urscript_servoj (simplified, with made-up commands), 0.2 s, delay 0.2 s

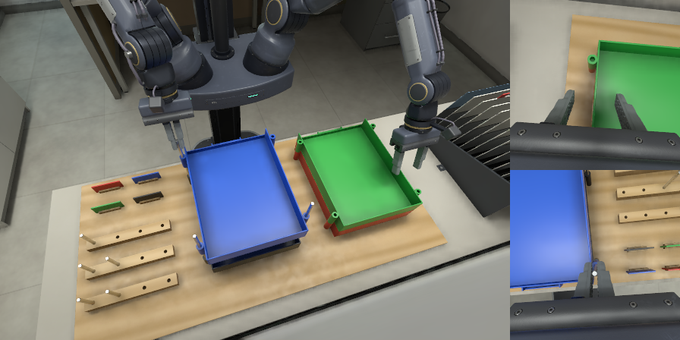R joints -9 10 -2 123 -39 35 34, 422 -207 215, 34 0 -94, -1 -100 0, 6. L joints 19 39 -3 84 -14 27 -14, 600 392 127, 42 0 -91, 0 -100 0, 60. Torso joints 587. Base. Camera 861 -148 749, -50 17 -85, 28 96 3
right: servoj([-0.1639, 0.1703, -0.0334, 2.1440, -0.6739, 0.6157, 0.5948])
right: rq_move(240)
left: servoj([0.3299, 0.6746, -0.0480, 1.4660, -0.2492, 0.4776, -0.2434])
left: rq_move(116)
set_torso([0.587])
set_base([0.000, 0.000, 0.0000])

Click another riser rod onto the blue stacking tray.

right: servoj([-0.1645, 0.1569, -0.0302, 2.1441, -0.6660, 0.6238, 0.5872])
right: rq_move(184)
set_base([0.000, 0.000, 0.0001])
